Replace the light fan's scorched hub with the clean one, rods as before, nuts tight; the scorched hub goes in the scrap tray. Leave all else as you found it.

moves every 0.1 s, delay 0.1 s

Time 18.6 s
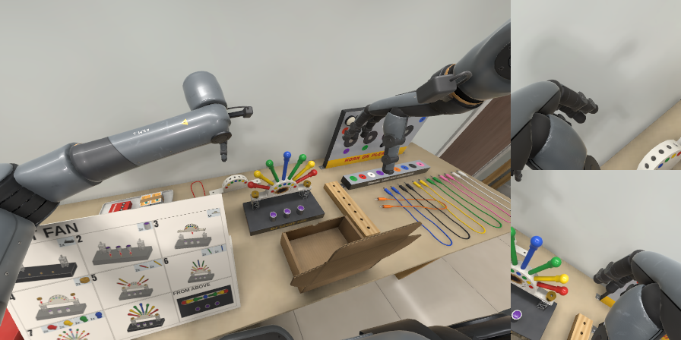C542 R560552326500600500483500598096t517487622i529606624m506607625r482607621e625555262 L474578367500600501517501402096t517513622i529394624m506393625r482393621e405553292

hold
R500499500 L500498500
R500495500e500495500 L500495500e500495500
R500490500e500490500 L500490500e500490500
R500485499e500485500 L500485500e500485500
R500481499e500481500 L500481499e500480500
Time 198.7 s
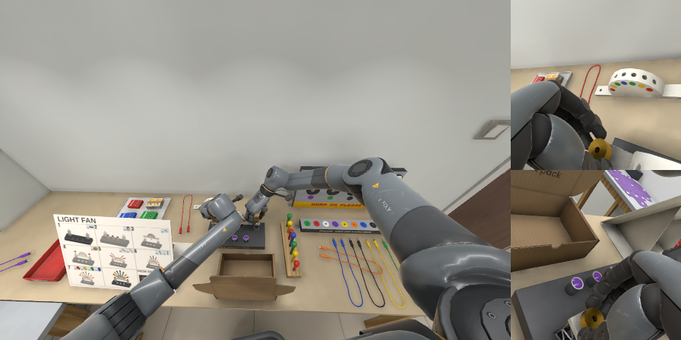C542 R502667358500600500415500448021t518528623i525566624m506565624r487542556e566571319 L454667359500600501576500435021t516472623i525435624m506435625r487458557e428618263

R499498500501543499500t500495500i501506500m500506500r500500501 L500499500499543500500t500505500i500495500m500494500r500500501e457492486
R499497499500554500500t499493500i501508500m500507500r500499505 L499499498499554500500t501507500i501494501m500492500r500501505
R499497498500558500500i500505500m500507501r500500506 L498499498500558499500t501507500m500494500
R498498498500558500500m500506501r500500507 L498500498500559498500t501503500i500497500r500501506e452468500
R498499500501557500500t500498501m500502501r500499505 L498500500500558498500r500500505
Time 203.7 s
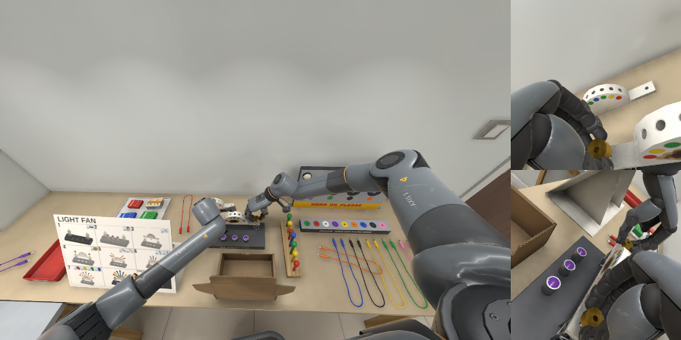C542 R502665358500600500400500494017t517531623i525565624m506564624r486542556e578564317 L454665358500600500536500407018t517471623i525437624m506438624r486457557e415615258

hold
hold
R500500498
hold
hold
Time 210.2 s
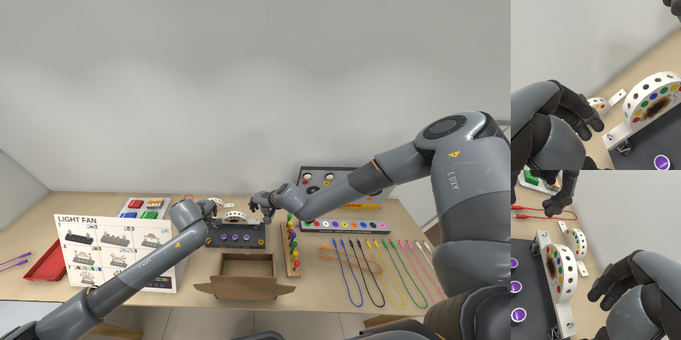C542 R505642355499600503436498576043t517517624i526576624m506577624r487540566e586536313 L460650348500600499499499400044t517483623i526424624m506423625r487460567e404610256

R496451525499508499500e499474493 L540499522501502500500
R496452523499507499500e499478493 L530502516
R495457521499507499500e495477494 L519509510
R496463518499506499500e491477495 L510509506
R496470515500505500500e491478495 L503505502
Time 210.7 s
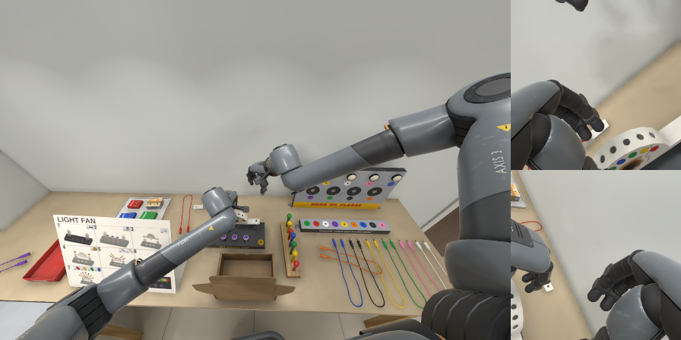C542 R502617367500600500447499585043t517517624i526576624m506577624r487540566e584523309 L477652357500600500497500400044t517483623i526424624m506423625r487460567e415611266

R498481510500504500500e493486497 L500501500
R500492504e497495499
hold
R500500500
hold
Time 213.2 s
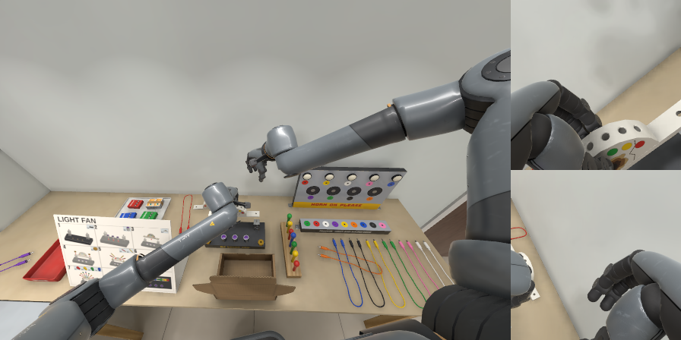C542 R502610371500600500450500587043t517517624i526576624m506577624r487540566e582519308 L476641358500600501496500400019t516471623i525435624m506436625r487459558e413608268

L484451491499501500500e483487503
L479452487e480486500
L473457483500501500500
L468462480500502500500
L464469477
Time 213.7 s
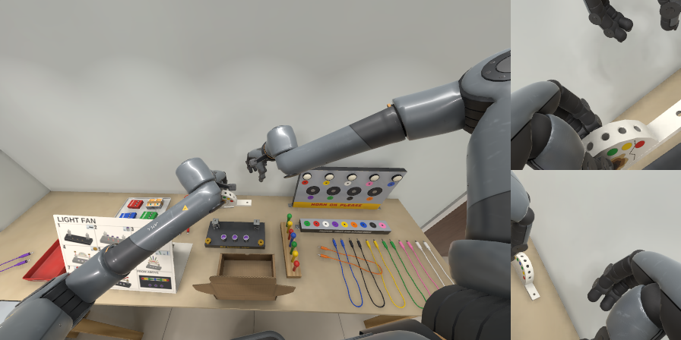C542 R502610371500600500450500587043t517517624i526576624m506577624r487540566e582519308 L465616350500600501494501400019t516471623i525435624m506436625r487458556e402602265

L460475475499501500500
L457482474499502500500
L455487472
L454492471500502500500
L454496471
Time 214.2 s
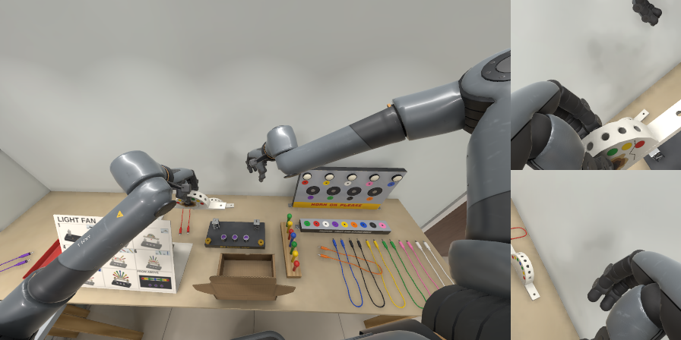C542 R502610371500600500450500587043t517517624i526576624m506577624r487540566e583519308 L443606336500600501491501400019t516471623i525435624m506436625r487458556e389599246

L453498470499502500500
L454499471
L455500471500501500500
L454501471500502500500
L455502470
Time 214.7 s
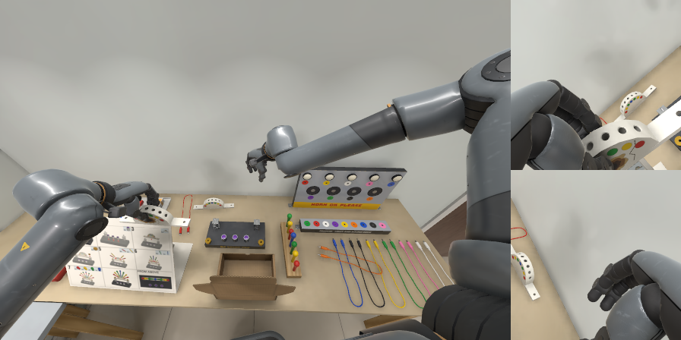C542 R502610371500600500450500587043t517517624i526576624m506577624r487540566e583519308 L419605320500600501487501401019t516471623i525435624m506436625r487458556e385597218

L455504470499501500500
L456510471499502500500e515507464
L459519473e518509468
L464529477500501501500
L471537481500501501500
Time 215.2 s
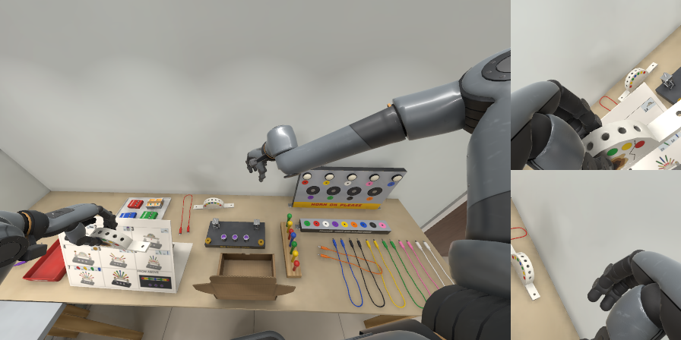C542 R502610371500600500450500587043t517517624i526576624m506577624r487540566e583519308 L395611305500600501483501401019t516471623i525435624m506436625r487458556e394600198

L480541486
L488540491
L495536496
L498529498
L500519499
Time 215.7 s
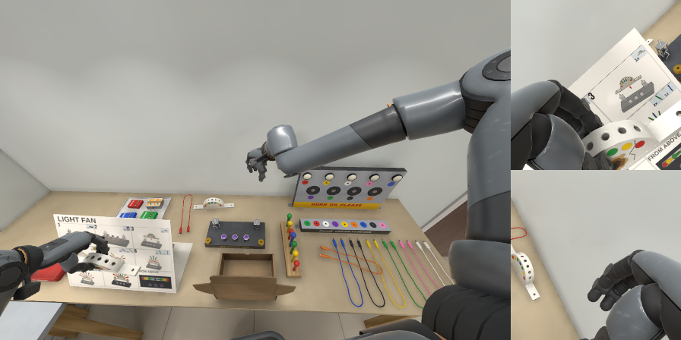C542 R502610371500600500450500587043t517517624i526576624m506577624r487540566e583519308 L387631300500600501483501402019t516471623i525435624m506436625r487458556e401603191

hold
L501501500500501500500
L500499500
L500499500
hold
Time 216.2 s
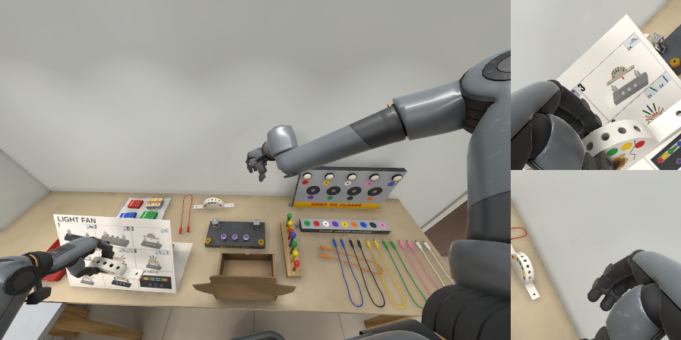C542 R502610371500600500450500587043t517517624i526576624m506577624r487540566e583519308 L387635300500600501482500402019t516471623i525435624m506436625r487458556e402603191

hold
hold
B500500504
B500500511
B500500521
R499500500 L499500499 B500500530
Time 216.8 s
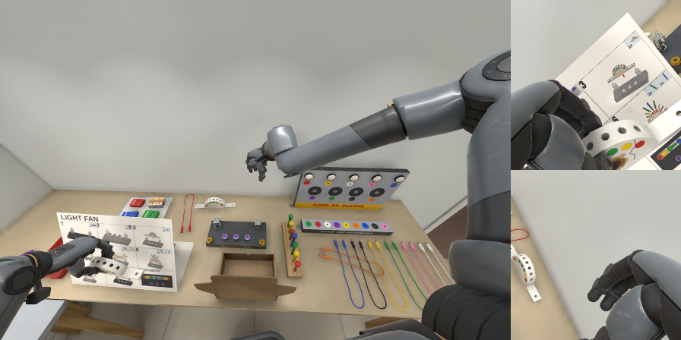C542 R501610371500600500450500587043t517517624i526576624m506577624r487540566e582519308 L387635300500600500482500402019t516471623i525435624m506436625r487458556e401603191

B500500538
R498500499 B500500544
L499500499500499500500 B500500551
L500499499 B500500557
R500499500 B500500563
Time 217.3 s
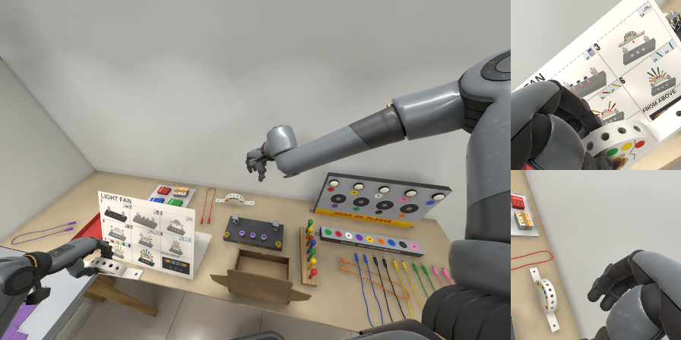C542 R501610371500600500450500587043t517517624i526576624m506577624r487540566e582519308 L387635300500600500483500401019t516471623i525435624m506436625r487458556e402603191

R499499500 B500500568
B500500573
L499500499 B500500577
B500500580
B500500582
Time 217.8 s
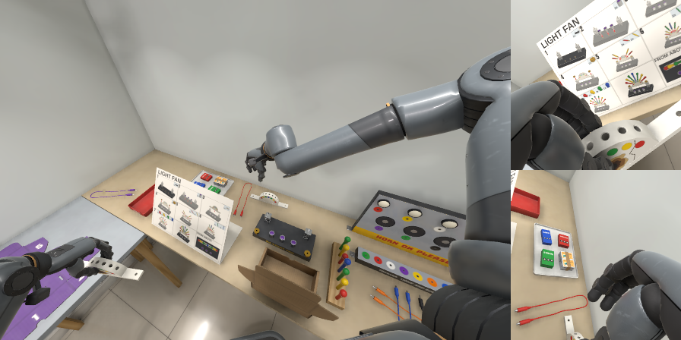C542 R501610371500600500450500587043t517517624i526576624m506577624r487540566e582519308 L387635300500600500483500401019t516471623i525435624m506436625r487458556e402603190

B500500584
R500500499500499500500 B500500584
Lt507460481m500522489r500499500 B500500583
B500500582
B500500580
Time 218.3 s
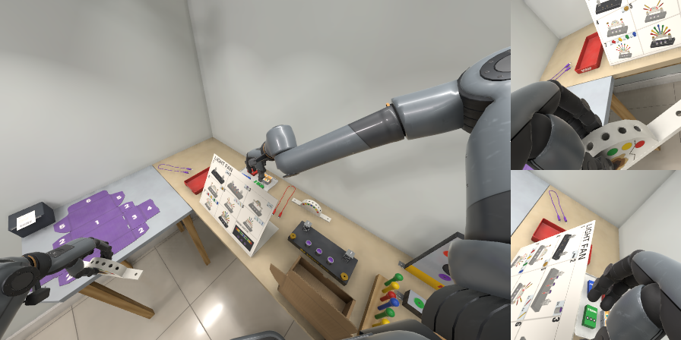C542 R501610371500600500449500586043t517517624i526576624m506577624r487540566e582519308 L387635300500600500483500401019t517471623i525435624m506436625r486457556e402603191

B500500576
B500500573
B500500568
B500500563
B500500556
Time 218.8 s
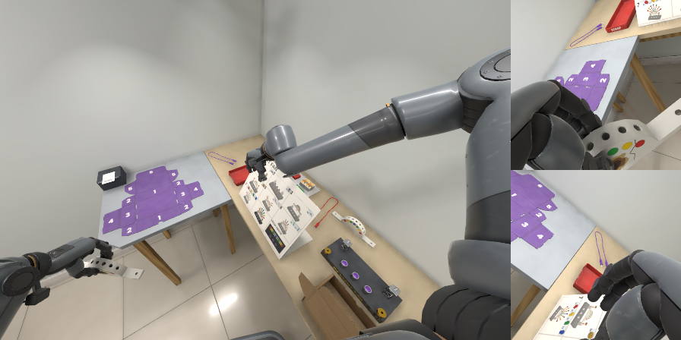C542 R501610371500600500449500586043t517517624i526576624m506577624r487540566e582519308 L387635300500600500483500401019t517472623i525435624m506436625r486457556e402603191

B500500550
R502500500 L501499501 B500500543
R502500500500501500500 B500500536
B500500527
R501500500 L501500500 B500500520
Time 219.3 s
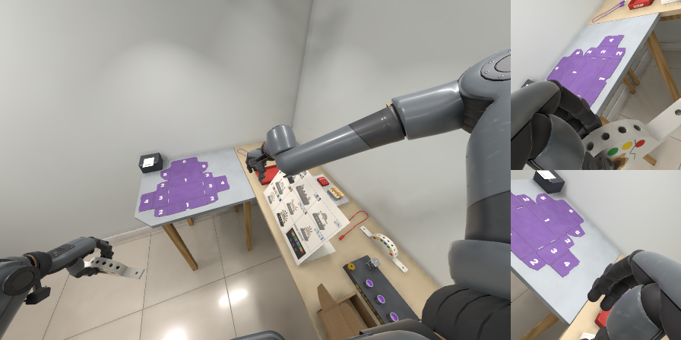C542 R501610371500600500450500587043t517517624i526576624m506577624r487541566e582519308 L387635300500600500483500401019t517472623i525435624m506436625r486457556e402603191

B500500512
R502499500 L502499501 B501500504
L501499501 B507500500
B516500499
B526500499
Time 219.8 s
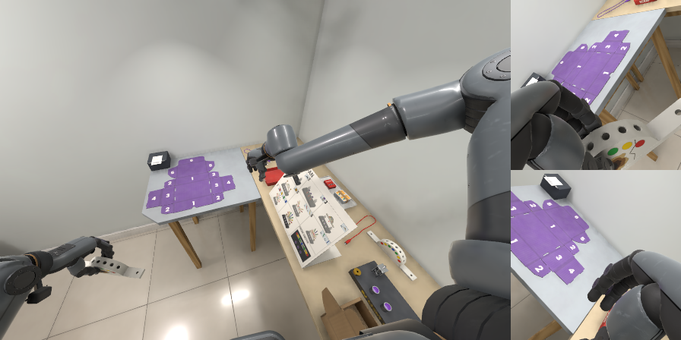C542 R502609371500600501450499587043t517517624i526576624m506577624r487540566e582519310 L387634301500600501483501401019t517472623i525435624m506436625r486457556e401603193

L499502504499501500500 B535500500
B543500500
B550500501
R500501501 B557500501
B562500501
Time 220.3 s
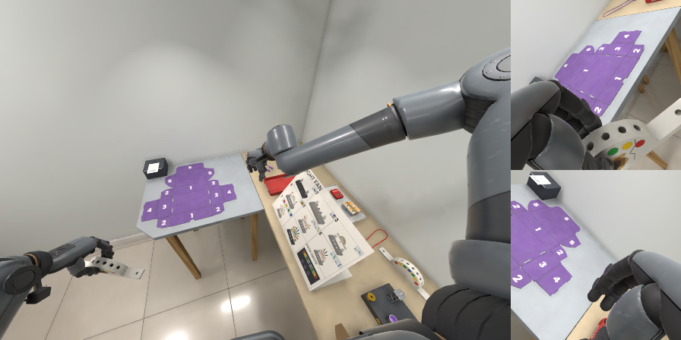C542 R502609371500600500450500587043t517517624i526576624m506577624r487540566e582519309 L387635300500600500482500402019t517472623i525435624m506436625r486457556e401603192

B566500501
B567500501
B568500501
B568500501
B565500501
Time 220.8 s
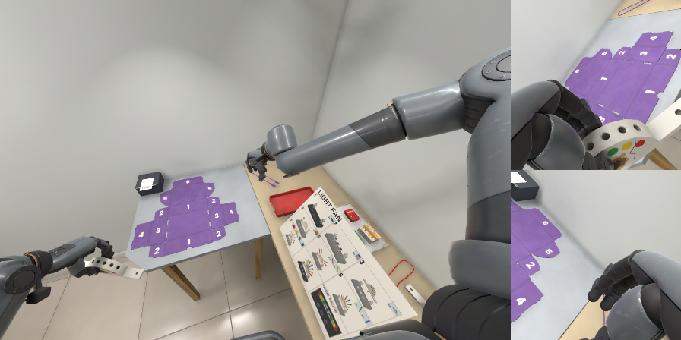C542 R502610371500600500450500587043t517517624i526576624m506577624r487540566e583519308 L387635300500600500482500402019t517472623i525435624m506436625r486457556e402603191

B562500501
B557500501
B550500501
B542500501
L501498497 B534500501
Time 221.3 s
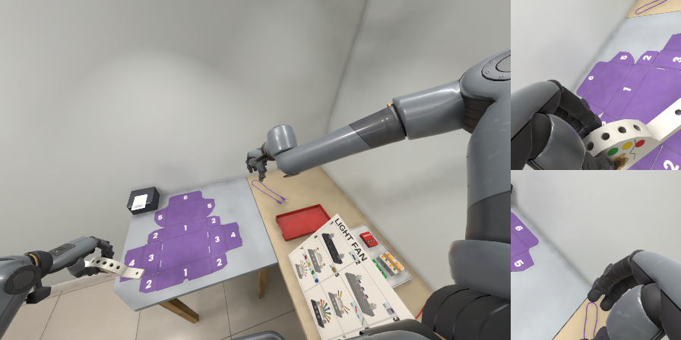C542 R502610370500600500450500587043t517517624i526576624m506577624r487540566e583519307 L387635300500600500482500402019t517472623i525435624m506436625r486457556e402603190

B525500500
B515500500
hold
B500500495
B499500487
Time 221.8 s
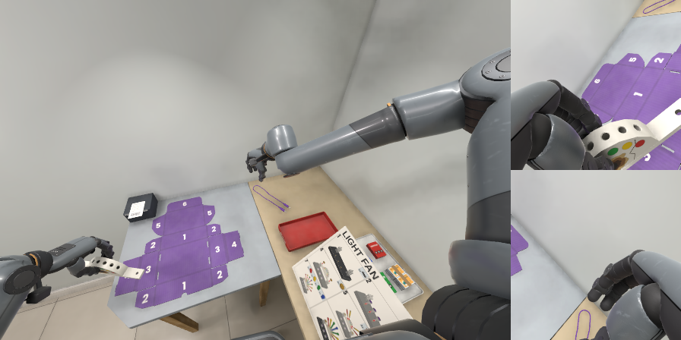C542 R502610371500600500450500587043t517517624i526576624m506577624r487540566e583519308 L387635300500600500482500402019t517472623i525435624m506436625r486457556e402603191

B500500478
L501500502 B500500470
R502502503 B500500463
R502501501 B500500455
B500500449
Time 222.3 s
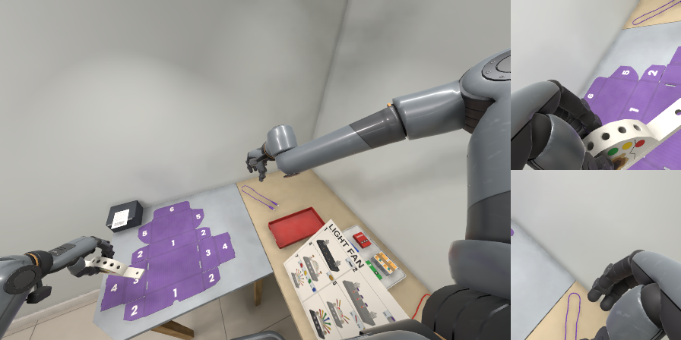C542 R502610371500600500450500587043t517517624i526576624m506577624r487540566e583519308 L387635300500600500482500402019t517472623i525435624m506436625r486457556e402603191

L501499499 B500500444
R501499499 B500500438
B500500433
L501499501 B500500427
R501500500 B500500424
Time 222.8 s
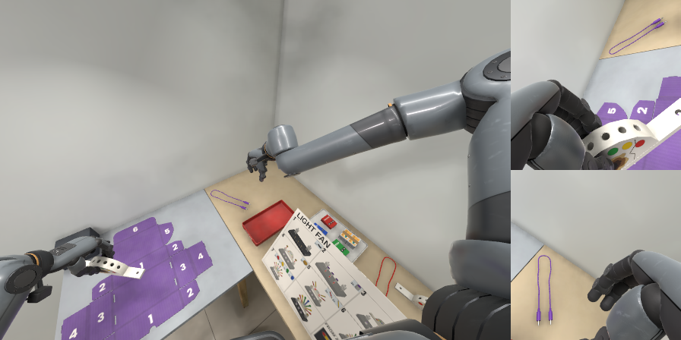C542 R502610371500600500450500587043t517517624i526576624m506577624r487540566e583519308 L387635300500600500482500402019t517472623i525435624m506436625r486457556e402603191

B500500420
B500500419
R501499499 B500500417
L500500500 B500500416
B500500416
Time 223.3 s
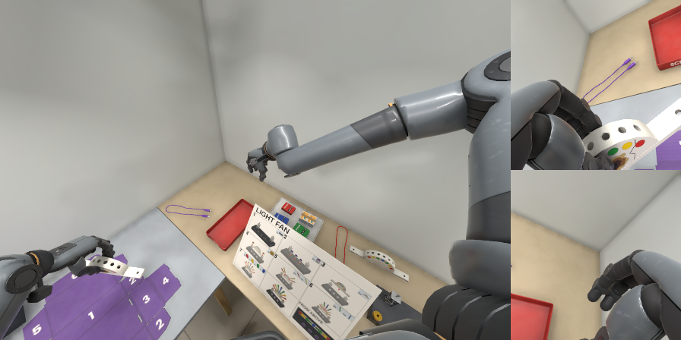C542 R502610371500600500450500587043t517517624i526576624m506577624r487540566e583519308 L387635301500600500482500402019t517472623i525435624m506436625r486457556e401603192

B500500418
B500500420
B500500422
B500500425
B500500429
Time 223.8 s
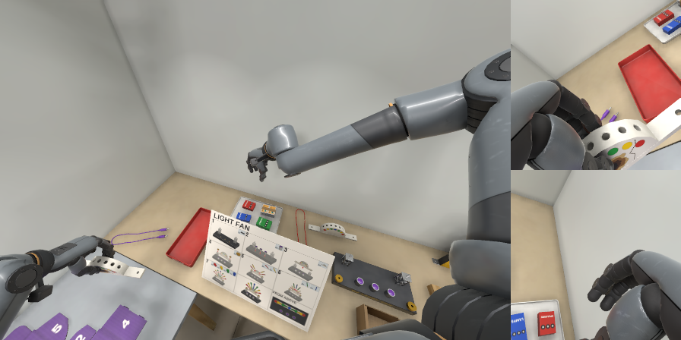C542 R502610371500600500450500587043t517517624i526576624m506577624r487540566e583519308 L387635301500600500482500402019t517472623i525435624m506436625r486457556e401603192

B500500434
R500500500 B500500441
B500500447
R499500499 L499500499 B500500453
B500500460
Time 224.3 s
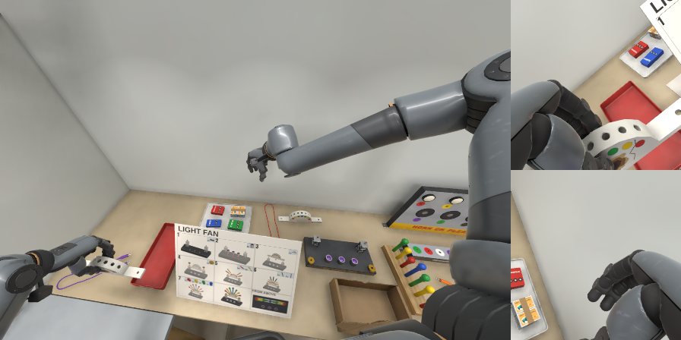C542 R502610371500600500450500587043t517517624i526576624m506577624r487540566e583519308 L387635301500600500482500402019t517472623i525435624m506436625r486457556e401603192

B500500467
R499500500 L500499499t505460481 B500500475
B500500483
R498500500 L499500498 B500500492
hold
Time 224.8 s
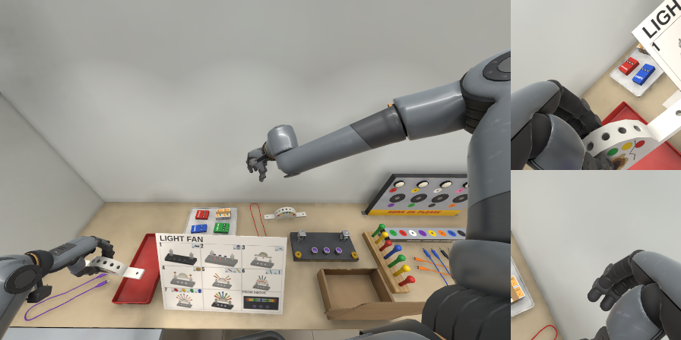C542 R502610371500600500450500587043t517517624i526576624m506577624r487540566e582519308 L387635300499600500482500402019t517472623i525435624m506436625r486457556e401603191

hold
hold
hold
hold
R507508501500502500500t500497500i500503500m500503500 L501502504500507500500
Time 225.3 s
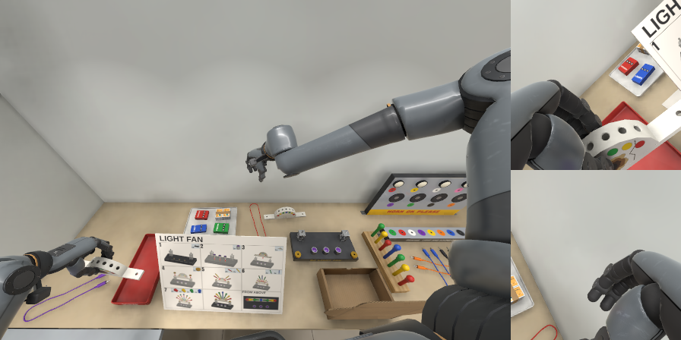C542 R502610371500600500450500587043t517517624i526576624m506577624r487540566e582519308 L387635300500600500482500402019t516472623i525435624m506436625r486457556e401603191

R513516502500504500500t500495500i501506500m500506500 L501505508500515500500
R518525504500506500500t500495500 L501508512500521500500
R522530506500507500500 L501511516500526499500
R526536506500509500500 L501514518501530499500
R529540506500510500500e510525503 L502515519501533499500
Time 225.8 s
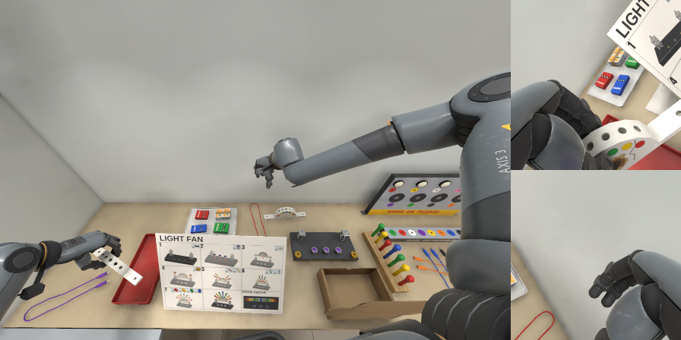C542 R512624373500600500461500592054t517512624i527582624m506583624r487540566e588529310 L387640307500600500443500418019t516472623i525435624m506436625r486457556e392601202

R530541506500509500500 L503516520500534500500
R530541506500509500500 L503518520500534500500
R530542506500510501500 L502527518501533500500
R530541506501510500500 L502535516501530500500
R529540505501509500500e505526500 L503539511500522500500
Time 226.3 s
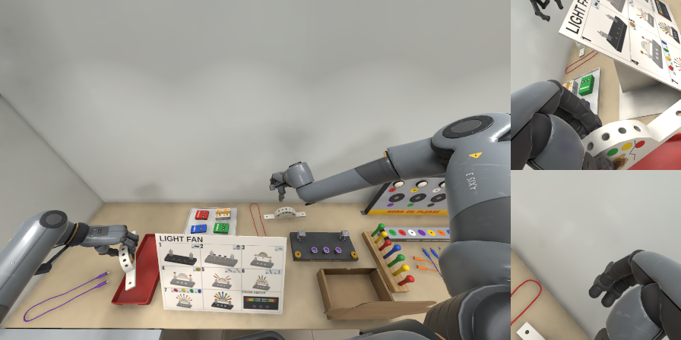C542 R528647377500600500478500598054t517512623i527582624m506583624r487540566e593545310 L388654317500600500406500466019t516472623i525436624m506436625r486457556e387600227

R528539505500509500500 L502539506500513500500
R524535504500508500500 L501533502501506500500
R519531503500507500500 L501525500
R511525501 L500513499
R504520500
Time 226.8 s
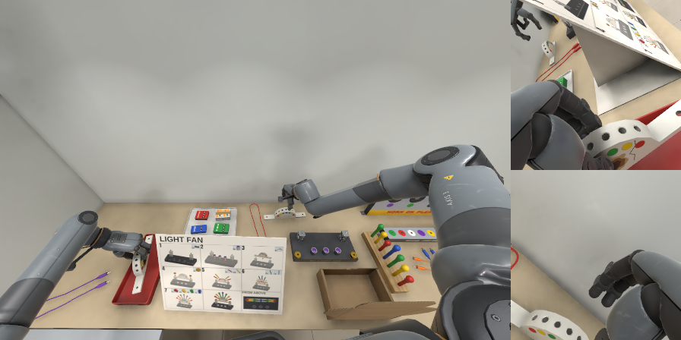C542 R540666379500600499491501600054t517512623i527582624m506583624r487541566e593558310 L388670319500600500403500477019t516472623i525435624m506436625r486457556e391604235

R501511500 L500499500
R499503500501500500500
hold
hold
hold
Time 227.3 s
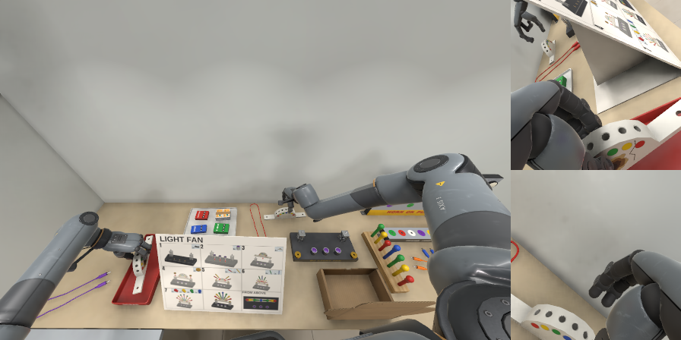C542 R540669379500600500491500600054t517512623i527582624m506583624r487541566e593561310 L388670319500600501403500477019t516472623i525435624m506436625r486457556e391604235

hold
L499506493501501500500
L499513486501502499500
L500520488501502499500
L500523494
L500520499
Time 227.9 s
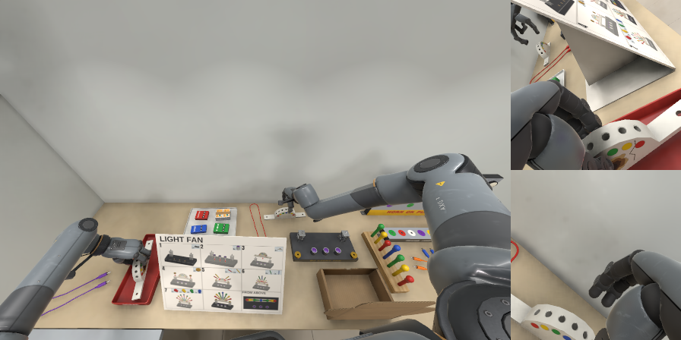C542 R540669379500600500491500600054t517512623i527582624m506583624r487541566e593561310 L388677315501600502402501480019t516472623i525435624m506436625r486457556e392606234

L500514501500500500500
L501508500
hold
R500500499
hold
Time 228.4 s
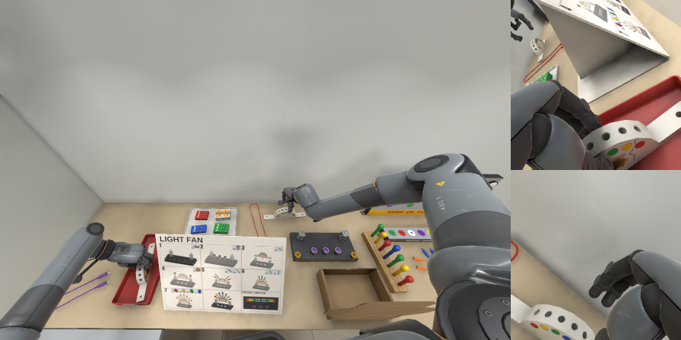C542 R540669379500600500491500600054t517512623i527582624m506583624r487540566e593561310 L388682315501600502402501480019t516472623i525436624m506436624r486457556e393607235

R500502501t500504500i500497500m500498500 Lt504469488i499516495m500516493
R499513502t500510500i499491500m500492500 Lt501489497i500506498m500506498
R499524502t500513500i499488500m500488500e491517503 Lt500501500i500499500m500499500
R499527501t500511500i499488500m500489500e490519503 L500501500t500501500i500499500m500499500
R499524500t500510500i499489500m500489500 Lt500501500i500498500m500498500
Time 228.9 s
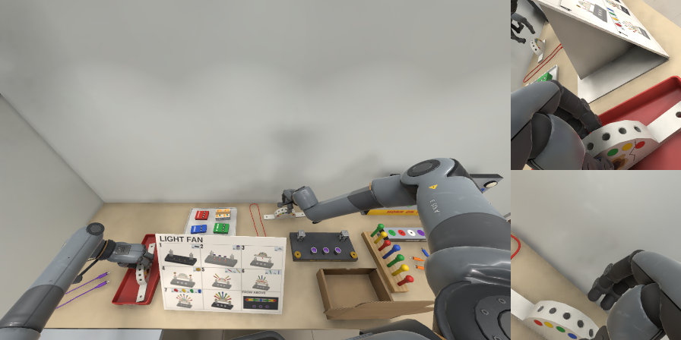C542 R540675380500600500491500600035t517521624i526573624m506574624r487541566e589567311 L388681315501600502402501480023t516474623i525434624m506435625r486457556e393607235

R499518500t500509500i499489500m500489500 Lt500501500i500498500m500498500
R500511500t501502499i500499500m500499500 L500499499t500505500i501494500m500494500r500501502
R501506499t502518494i499493497m500494497r500500498 L500498499t500512500i501489500m500488500r500501505
Rt504534485i499486494m500488493r500500497 L500495500t500509500m500491500r500503507
Rt505539481i498480492m500482491 L500487500i500495500r500502507
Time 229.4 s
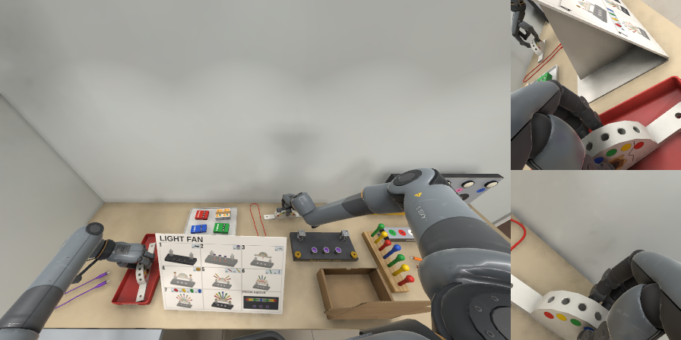C542 R540682380500600500491500600021t517529623i525566624m506566624r487541565e588572311 L388681315501600502402502480039t516481623i526426624m506426625r487458560e393606234

Rt505537482r500500497 L500478501500499500500t501501500r500501505
Rt506538482i498478492m500480492r500500497 L502469503500497500500r500500503
L505462505500495500500t500499500
Rr500500497 L510457508499493500500r500500501
L513454511499490500500
